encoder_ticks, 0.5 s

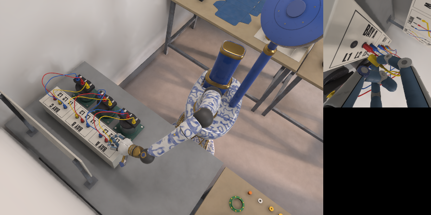R joints -3 49 -35 83 -50 49 111, 548 -399 211, -9 -89 -45, -4 -45 89, 19, tips 0 27 100, 12 1 142, -13 3 145. Torso joints 513. Base. Camera 919 -49 1488, -47 -13 -87, -41 91 8
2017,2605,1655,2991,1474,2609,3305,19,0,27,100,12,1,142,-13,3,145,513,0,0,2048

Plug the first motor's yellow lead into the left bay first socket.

2009,2624,1646,2997,1465,2598,3330,4,0,27,100,-3,0,134,0,2,139,513,0,0,2048
